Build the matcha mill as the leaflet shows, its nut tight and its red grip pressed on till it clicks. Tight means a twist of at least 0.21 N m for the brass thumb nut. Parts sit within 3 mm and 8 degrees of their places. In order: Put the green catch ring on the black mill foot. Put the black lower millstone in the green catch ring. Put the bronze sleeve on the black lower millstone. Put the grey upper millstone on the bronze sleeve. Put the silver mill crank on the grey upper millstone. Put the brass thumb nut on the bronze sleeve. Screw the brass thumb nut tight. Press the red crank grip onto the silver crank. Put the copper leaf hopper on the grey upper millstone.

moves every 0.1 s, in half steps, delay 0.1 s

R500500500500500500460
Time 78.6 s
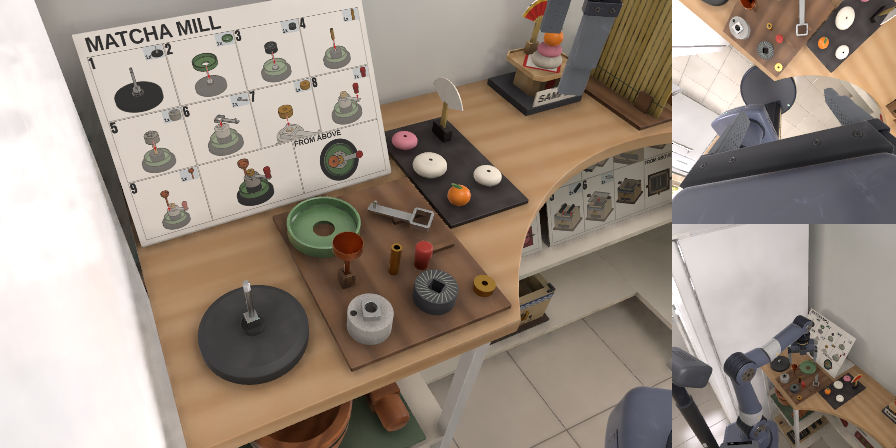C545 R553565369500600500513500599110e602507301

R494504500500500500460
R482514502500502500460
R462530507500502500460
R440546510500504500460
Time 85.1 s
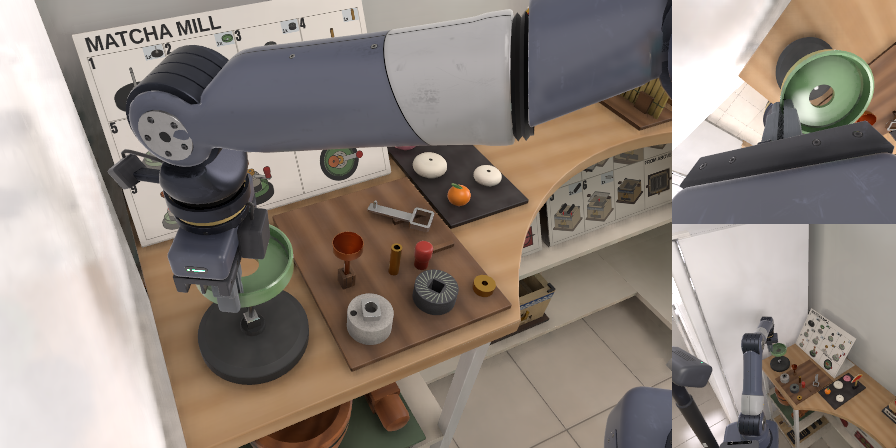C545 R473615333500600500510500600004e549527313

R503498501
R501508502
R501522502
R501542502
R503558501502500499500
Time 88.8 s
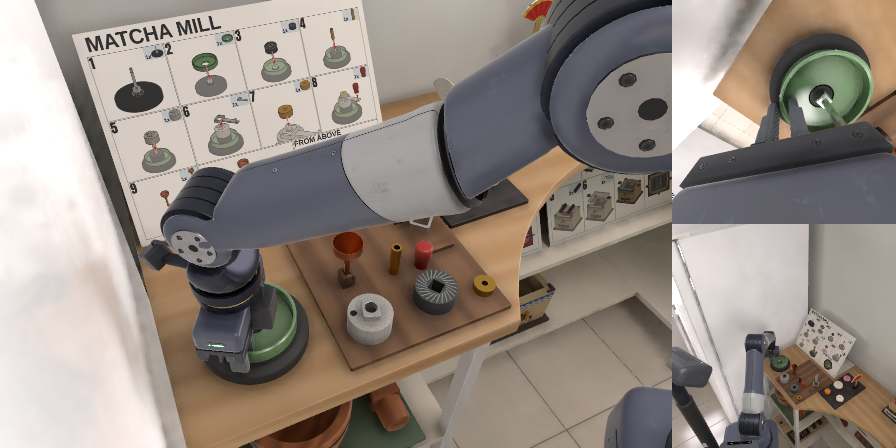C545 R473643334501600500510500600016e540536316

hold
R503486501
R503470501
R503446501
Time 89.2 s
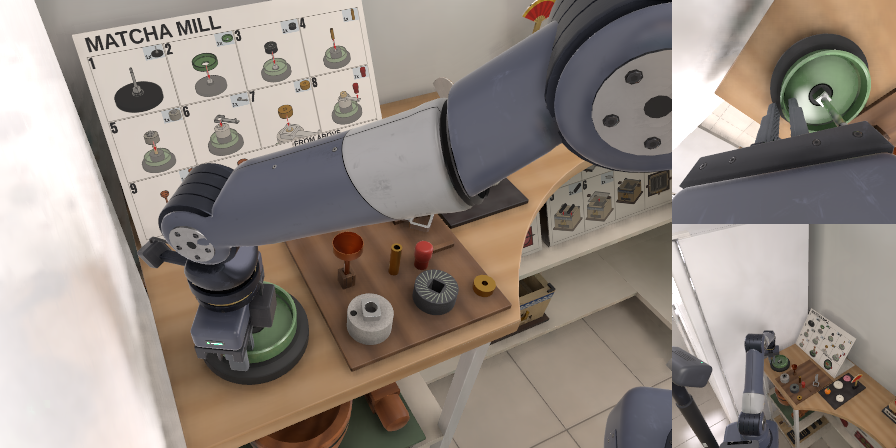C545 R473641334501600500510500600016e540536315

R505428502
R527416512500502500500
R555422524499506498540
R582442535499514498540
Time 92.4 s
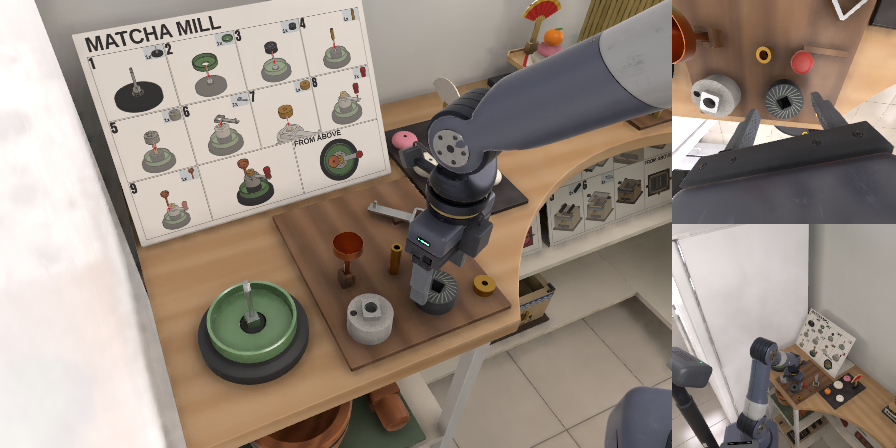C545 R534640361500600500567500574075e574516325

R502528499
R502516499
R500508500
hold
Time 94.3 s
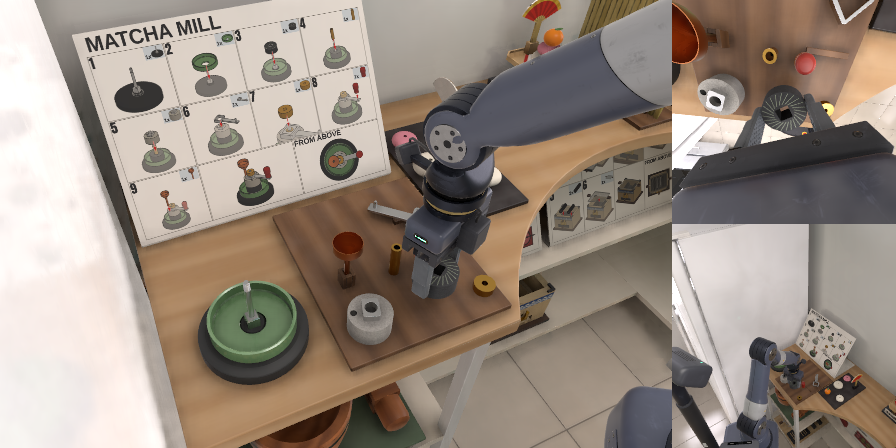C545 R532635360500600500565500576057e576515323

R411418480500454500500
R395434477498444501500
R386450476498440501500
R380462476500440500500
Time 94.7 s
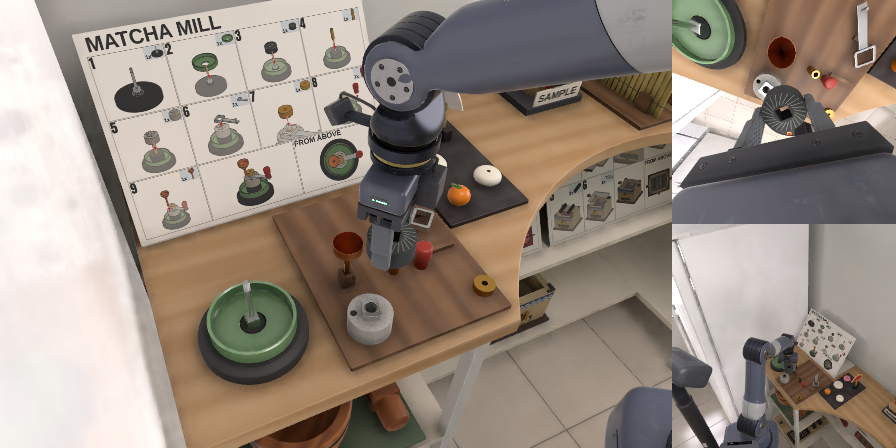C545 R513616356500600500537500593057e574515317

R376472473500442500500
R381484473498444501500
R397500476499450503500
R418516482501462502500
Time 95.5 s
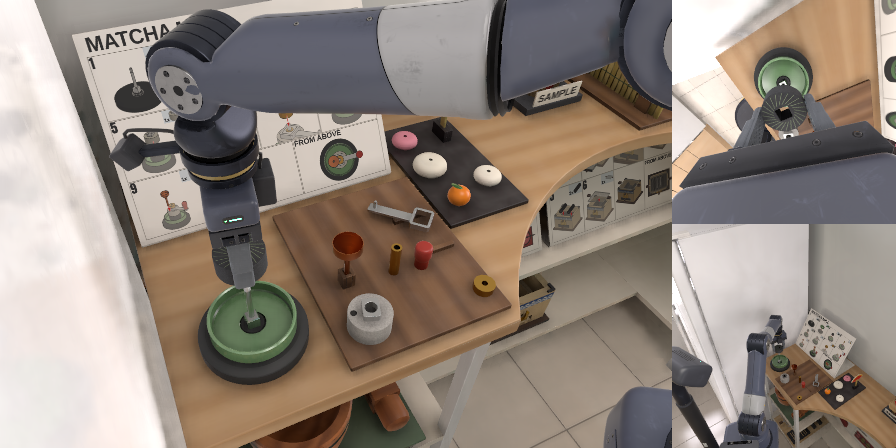C545 R474614347501600500474500596057e549529319

hold
hold
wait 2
R504498499
hold
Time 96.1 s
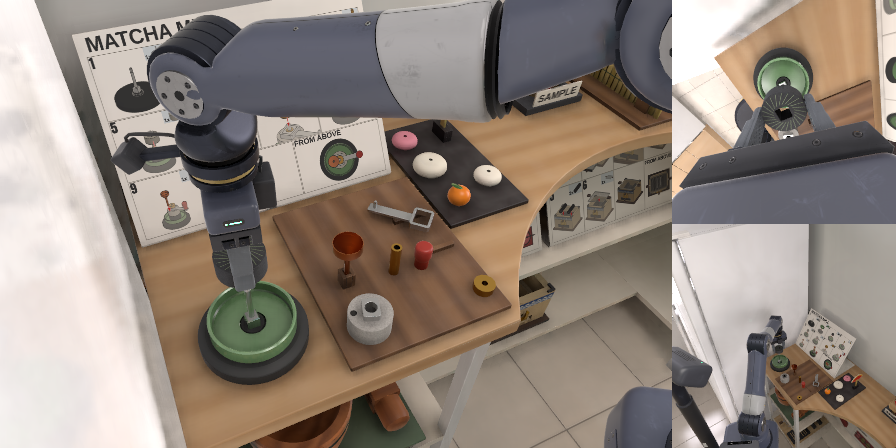C545 R474615347501600500474500596057e548530319

R504496501
hold
hold
R502498499
R502504499
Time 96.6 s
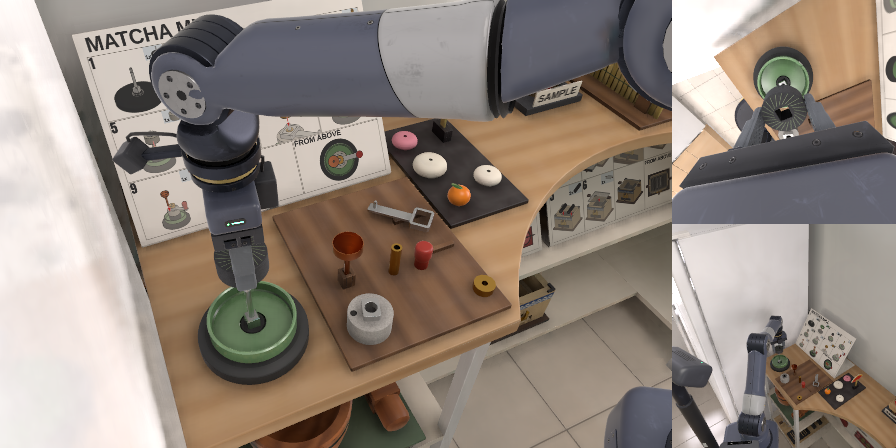C545 R474615347501600500474500596057e549529319

R502516499500498500500
R502534499
R504550499500498500500
R504558499501498502500
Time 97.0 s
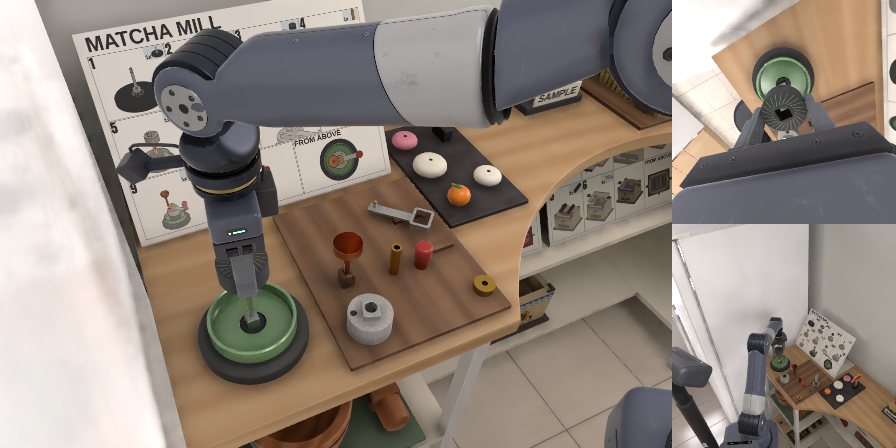C545 R474619347501600500473500596057e547531319

R502558499
R502550499
R502540499
R504530499
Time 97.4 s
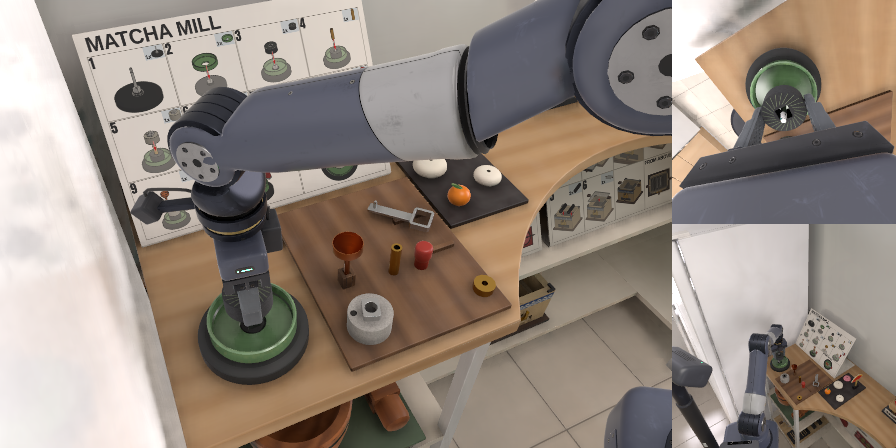C545 R474632347500600500472500596057e544534321

R503518501
R503508501
R502504499
R502502499
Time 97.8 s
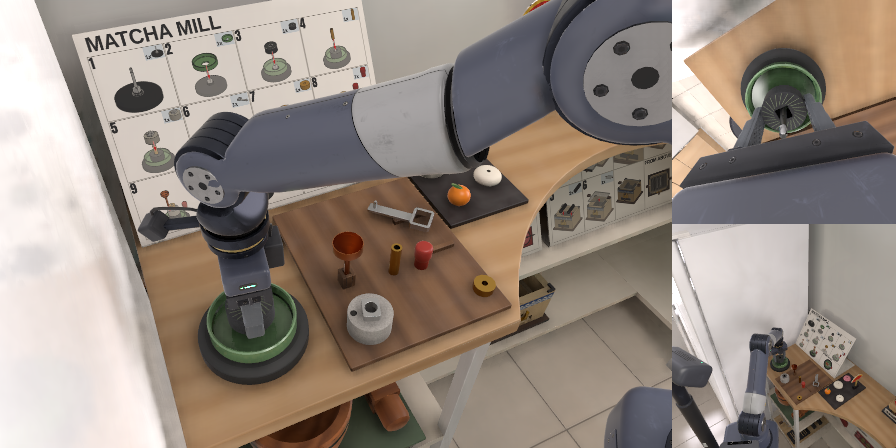C545 R474637347500600500472500596057e542536321

R502502499
R502502499
hold
hold
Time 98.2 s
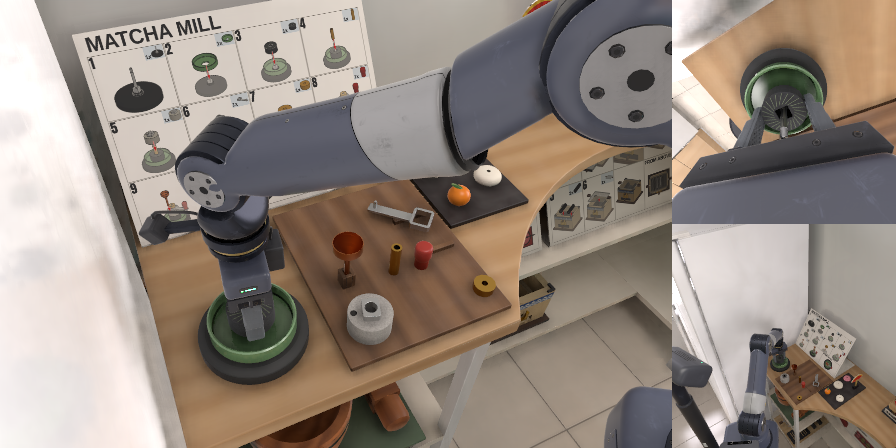C545 R474639347500600500472500596057e542536321

R503496501
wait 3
R502500499
R502506499
R502508499
R502506499
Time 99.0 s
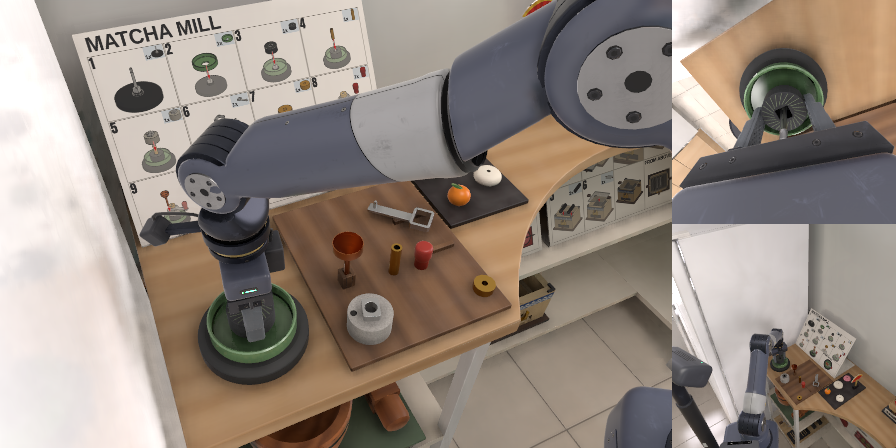C545 R474639347500600500472500596057e541537322

R503506501
R503508501
hold
hold
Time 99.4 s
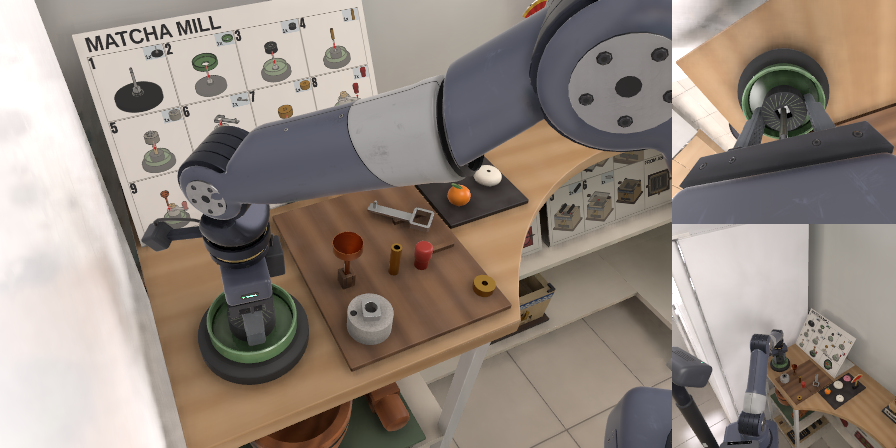C545 R474641347500600500472500596057e541537322

R502498499
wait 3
R503500501500500500511
hold
R502500499
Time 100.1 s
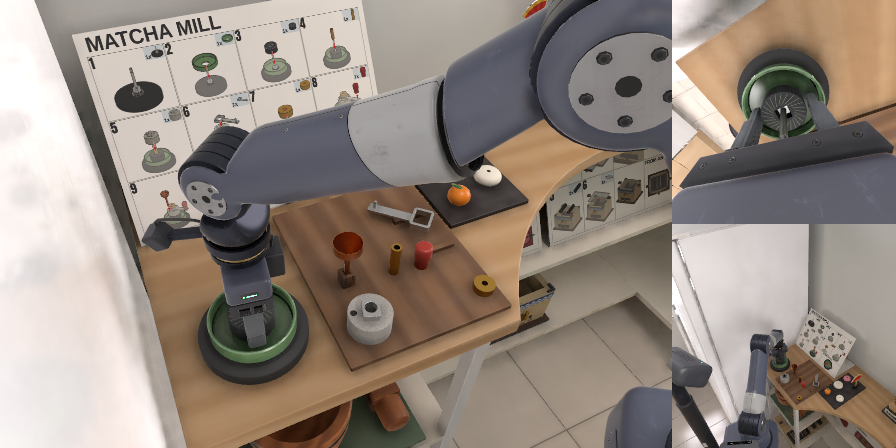C545 R474641347500600500472500596067e541538322

R502500499
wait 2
R502484499
R503466501
R510438505
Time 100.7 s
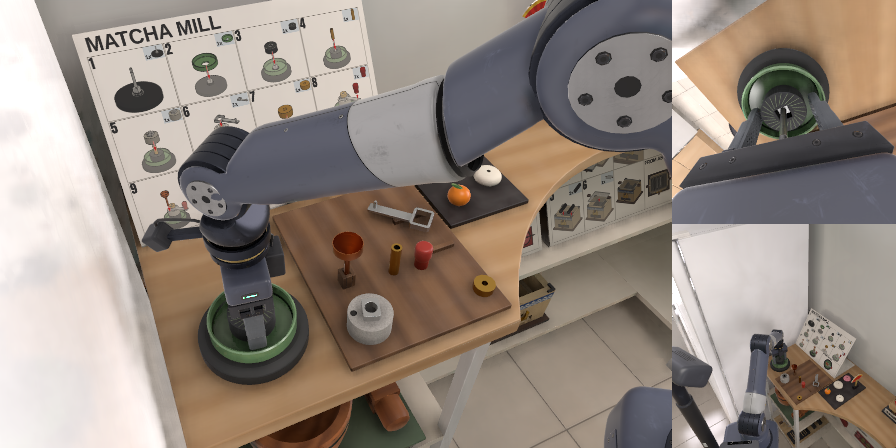C545 R474640347500600500472500596068e541537322

R523418511500500500467
R554418528500506500500
R585434545498516501500
R603454553498524501500
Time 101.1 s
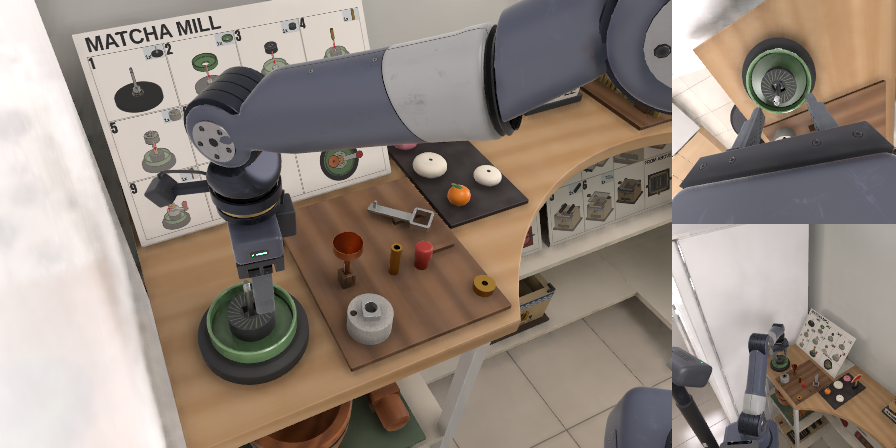C545 R480625350500600501474499596057e550529321

R611472557499528498500
R612486556501530497500
R611496557500530500500
R600514552500528500500
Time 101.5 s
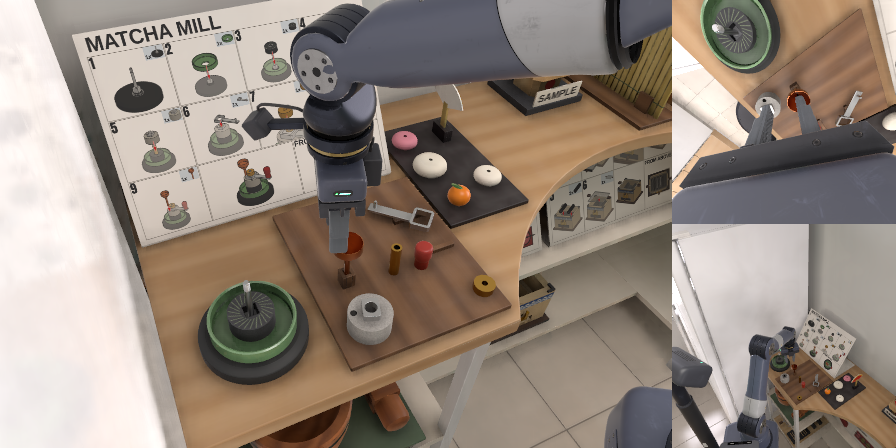C545 R503618362500600500494500600035e566520323

R580528542502524499500
R549534525501516497500
R522530509
R507518502
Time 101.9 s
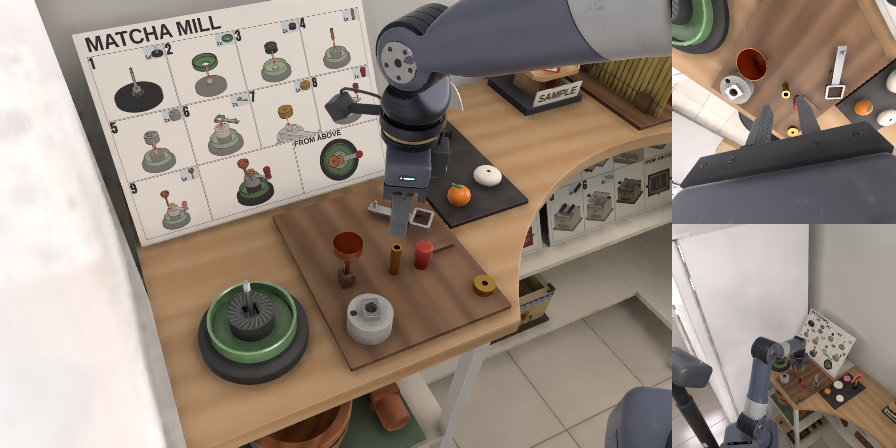C545 R520623372500600500511500599035e573518326

R502506499500500500500
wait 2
R500498500
hold
R500506500
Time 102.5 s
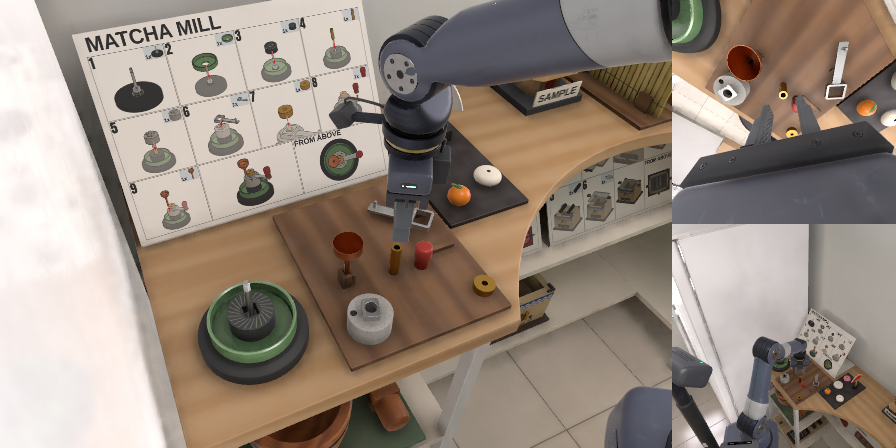C545 R521626372500600500512500599035e572518327

R500518500
R499534498
R499548498
R502554499
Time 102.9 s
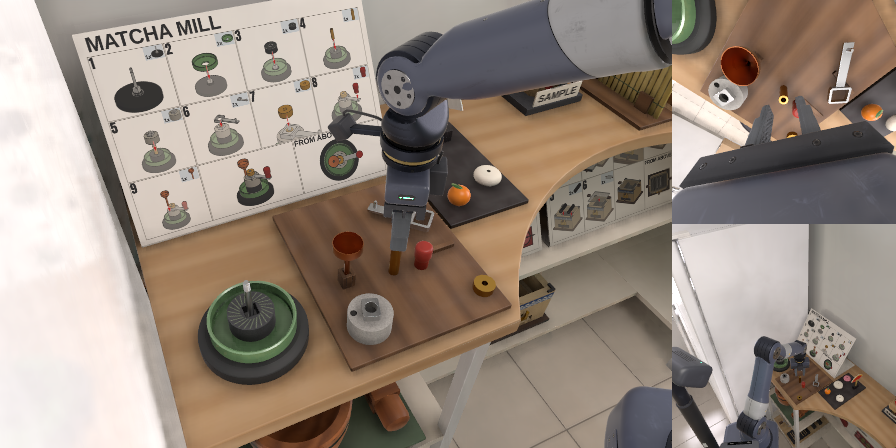C545 R521631372500600500512500599035e570520328

R502548499
R502534499
R502522499
R502512499
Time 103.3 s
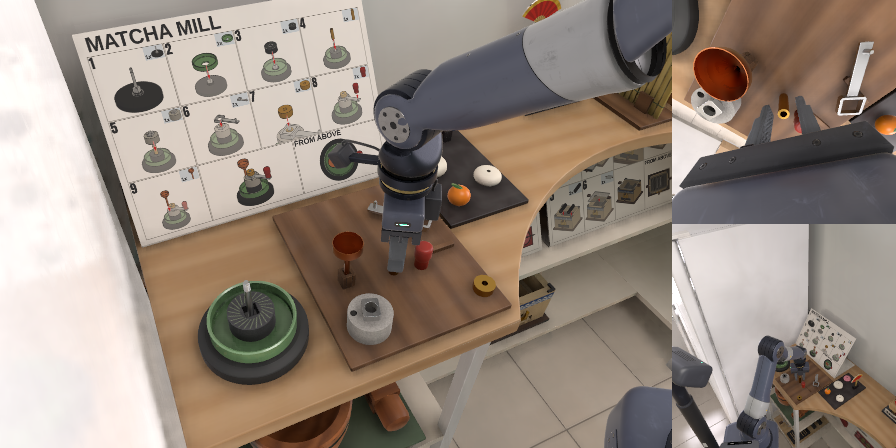C545 R521641372500600500512500599035e566523332

hold
hold
R502500499500500500465
hold
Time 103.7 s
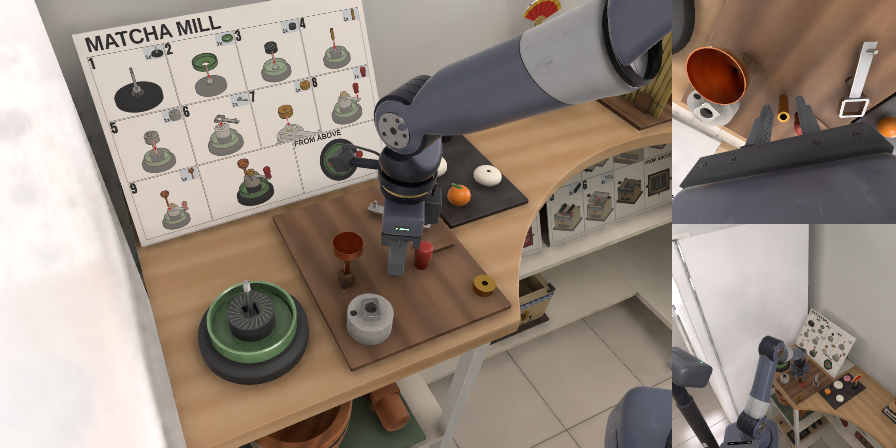C545 R521642372500600500512500599034e565524333

hold
R500498500
hold
hold
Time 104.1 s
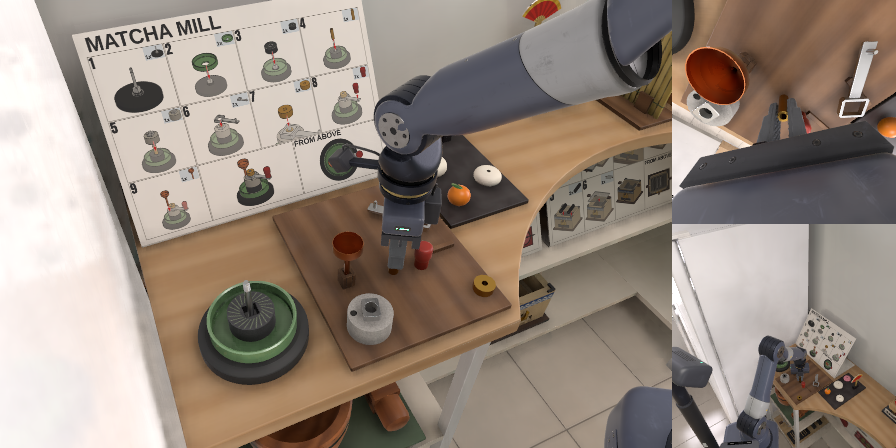C545 R521642372500600500512500599013e565524333

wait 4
R499500498
hold
hold
R499486498
R499472498
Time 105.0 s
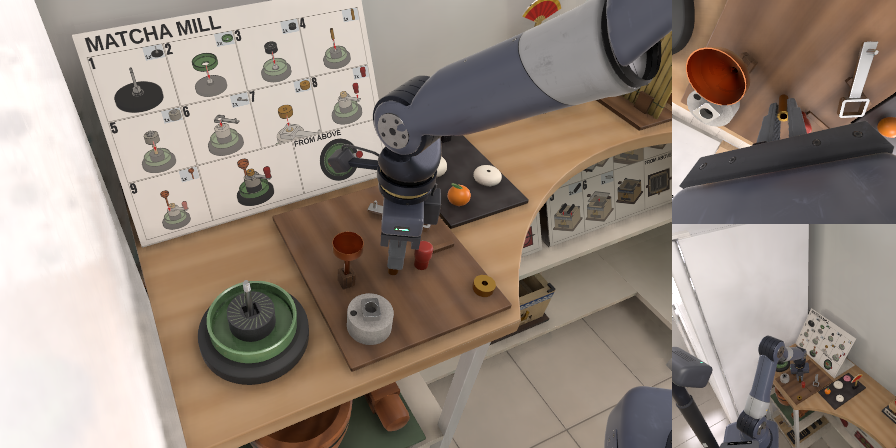C545 R521642372501600500512500599013e565524333

R497448499
R493424498
R477406489501504502500
R461398478500506500500
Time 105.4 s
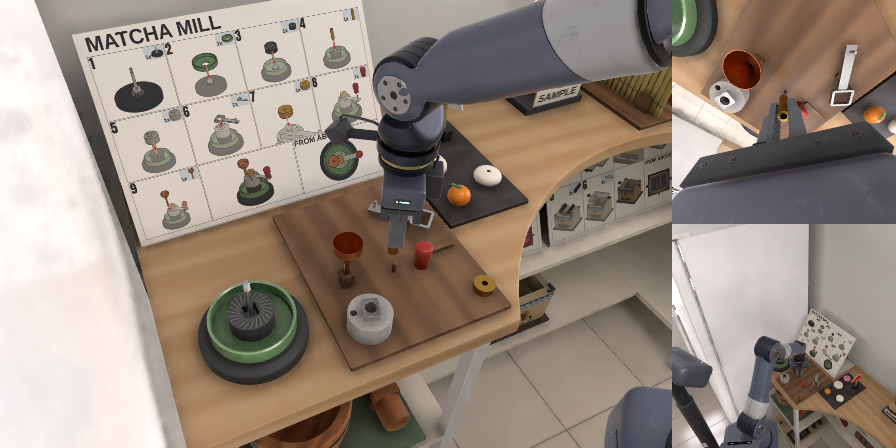C545 R519628371500600500512500599013e569520329

R438406466499510498500
R420424458499514498500
R405444450500514500500
R399460446498514501500
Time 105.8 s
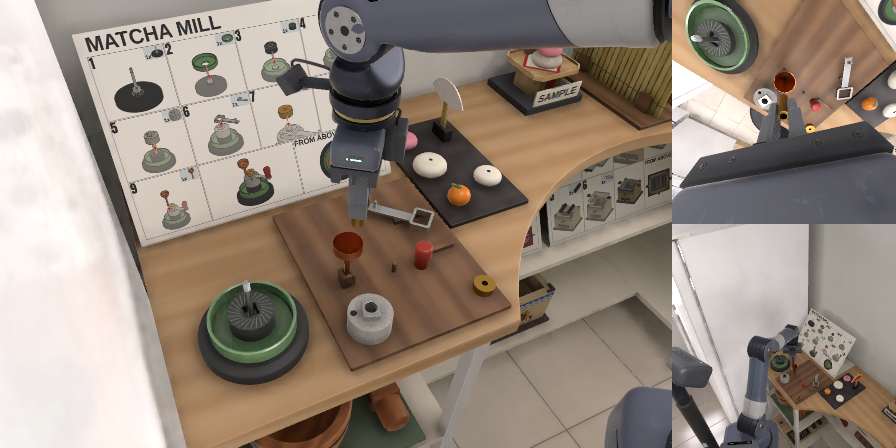C545 R504609363501600500521500598013e570517322

R396472443498516501500
R398482444500516500500
R414502451500512500500
R433518464499510503500
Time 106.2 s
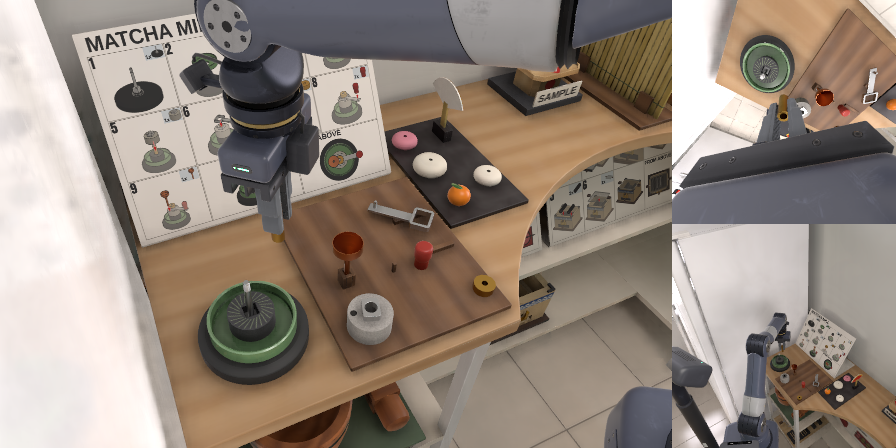C545 R482604350502600500532500595013e558523319

R461526480499506503500
R486524490
R499514498
hold
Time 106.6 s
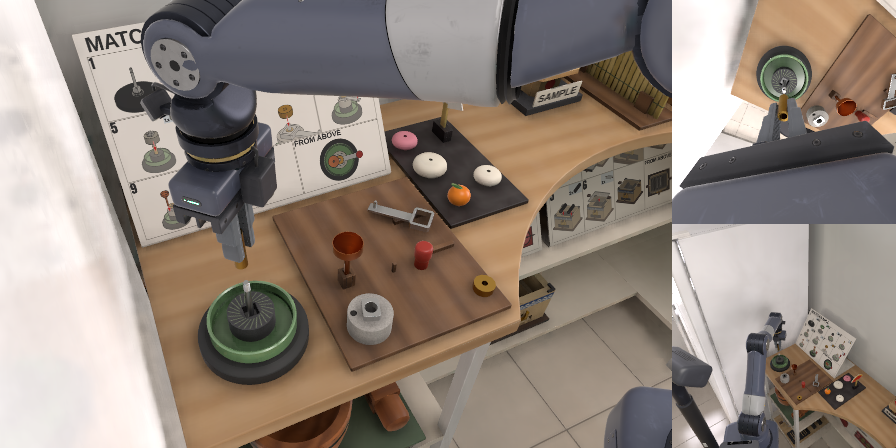C545 R475609346501600499535500594013e550528318

hold
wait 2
R504508501
R504518501
R504524499501500502500
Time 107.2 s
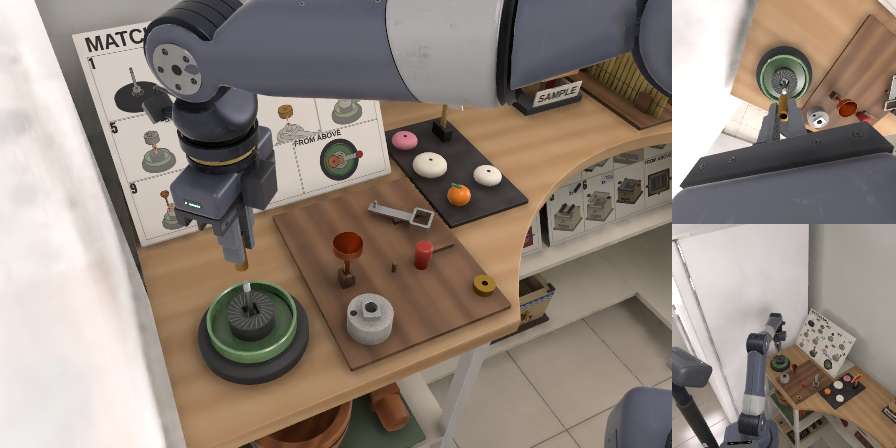C545 R475610346501600499535500594013e550528319

R502526499
R502520499
R503512501
R504508501
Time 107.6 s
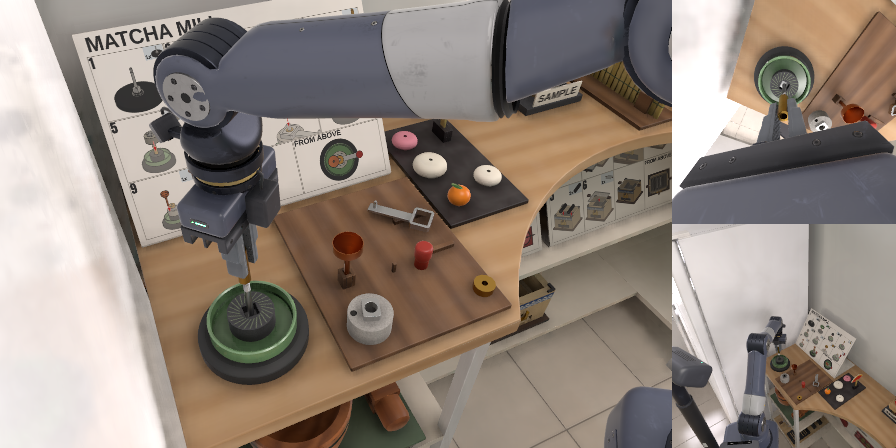C545 R475616346500600500535500594013e549529319

R502508499
hold
R502500499
hold
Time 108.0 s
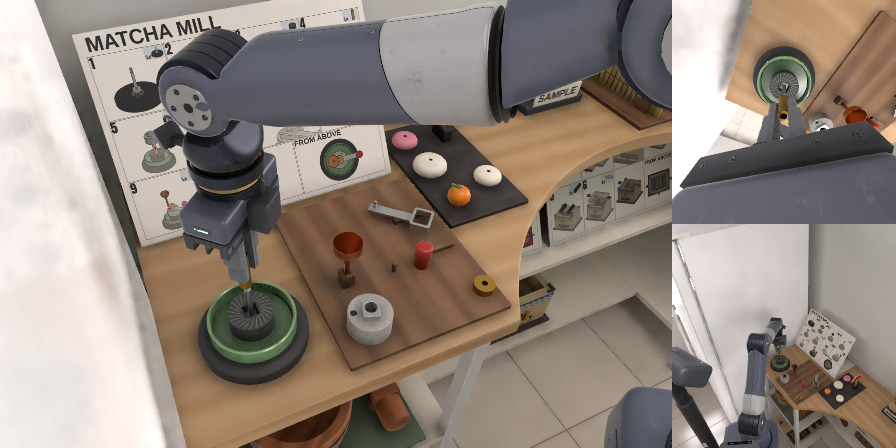C545 R475618346500600500535500594013e548530319

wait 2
R503502501
R503506501
R502510499
R502510499
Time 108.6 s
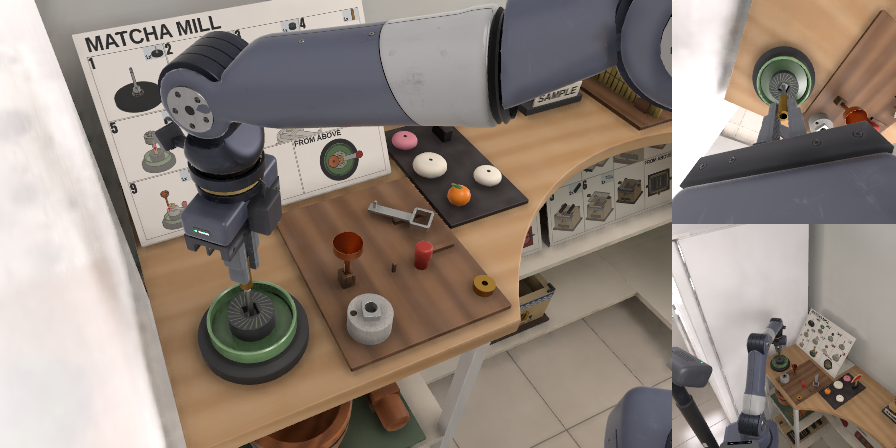C545 R475619346500600500535500594013e548530319

R502506499
R502502499
R502502499
hold
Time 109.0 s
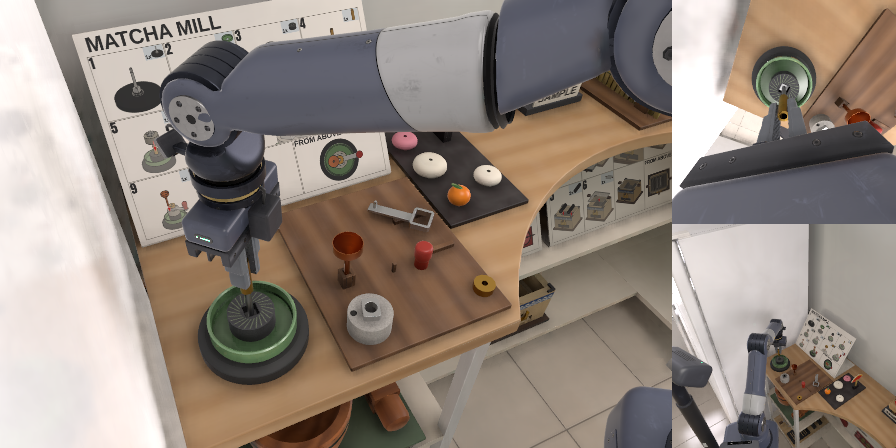C545 R475620346500600500535500594013e548530319

R503500501
R503502501
R502506499
R502508499
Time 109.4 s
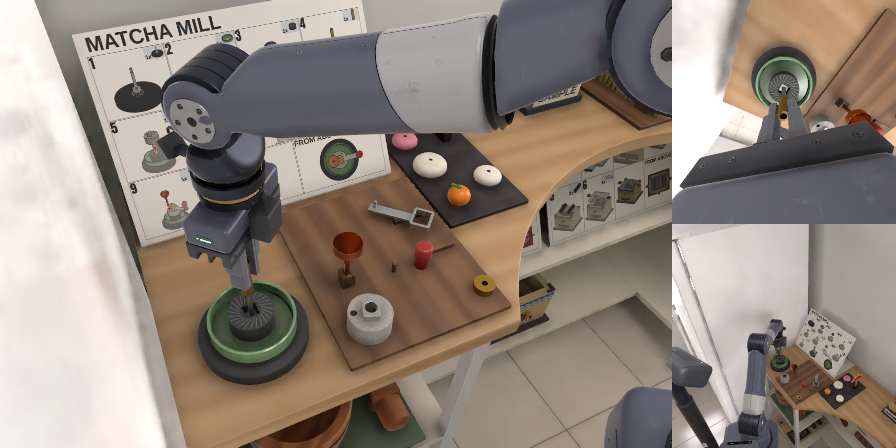C545 R475621346500600500535500594013e548530319

R502508499
R502510499
R502510499
R502508499
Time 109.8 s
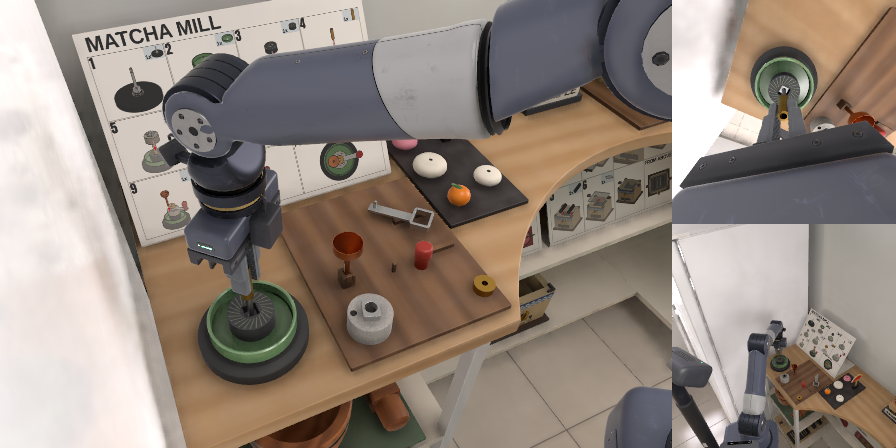C545 R475623346500600500535500594013e547531320

R503508501
R503510501
R502510499
R502510499
